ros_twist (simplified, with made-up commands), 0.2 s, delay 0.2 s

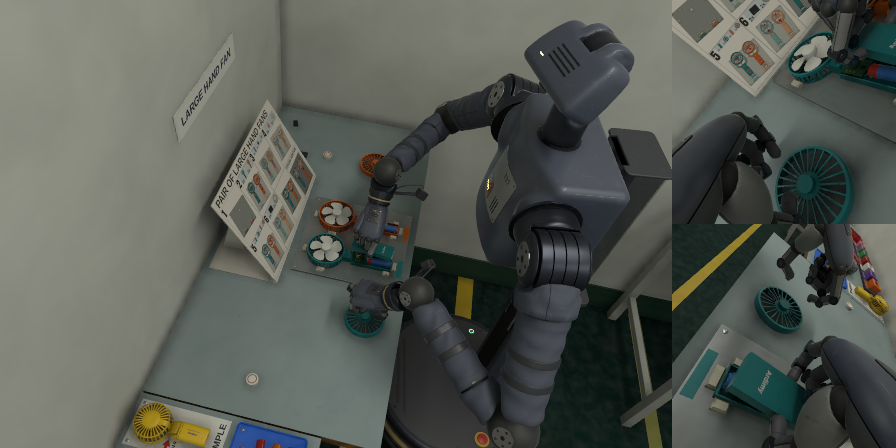R 347 -83 54, 1 3 -100, 26 97 3, 22, tips 17 21 107, 17 71 108, 6 45 63, -10 43 56, -22 41 51. L 355 106 62, 3 -2 -100, -86 50 -4, 23, tips 17 -20 107, 16 -74 108, 7 -44 74, -10 -40 66, -22 -39 60. Base. Camera 439 779 1169, 1 -64 -76, -100 -8 6

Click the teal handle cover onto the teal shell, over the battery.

right_twist: {linear: {x: -0.002, y: 0.004, z: -0.008}, angular: {x: 0.02, y: -0.01, z: 0.08}}
right_gripper: {position: 0.007}
right_thumb: {thumb_x: 0.000, thumb_y: 0.000, thumb_z: 0.000}
right_index: {index_x: 0.000, index_y: 0.000, index_z: 0.000}
right_middle: {middle_x: 0.000, middle_y: 0.000, middle_z: 0.000}
right_ring: {ring_x: 0.000, ring_y: 0.000, ring_z: 0.000}
right_little: {little_x: 0.000, little_y: 0.000, little_z: 0.000}
left_twist: {linear: {x: 0.000, y: 0.000, z: 0.000}, angular: {x: 0.00, y: 0.00, z: 0.00}}
left_gripper: {position: 0.023}
left_thumb: {thumb_x: 0.000, thumb_y: 0.000, thumb_z: 0.000}
left_index: {index_x: 0.000, index_y: 0.000, index_z: 0.000}
left_middle: {middle_x: 0.000, middle_y: 0.000, middle_z: 0.000}
left_ring: {ring_x: 0.000, ring_y: 0.000, ring_z: 0.000}
left_little: {little_x: 0.000, little_y: 0.000, little_z: 0.000}
cmd_vel: {linear: {x: 0.000, y: 0.000}, angular: {z: 0.00}}
